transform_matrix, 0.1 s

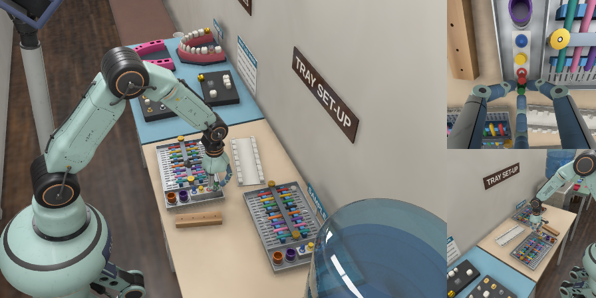R 435 120 51, 1 0 -100, 45 90 1, 22, tips 0 -19 147, 16 9 147, -17 10 147. Base. Camera 319 -925 1168, 10 73 -67, 99 -15 -2
matrix: -0.895 0.446 0.009 0.435 0.446 0.895 0.001 0.120 -0.008 0.005 -1.000 0.051; gripper: 0.022; thumb: 0.000 -0.019 0.147; index: 0.016 0.009 0.147; middle: -0.017 0.010 0.147
base: 0.000 0.000 0.000

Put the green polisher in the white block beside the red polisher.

matrix: -0.895 0.446 0.009 0.435 0.446 0.895 0.001 0.120 -0.008 0.005 -1.000 0.065; thumb: 0.000 -0.019 0.146; index: 0.016 0.009 0.146
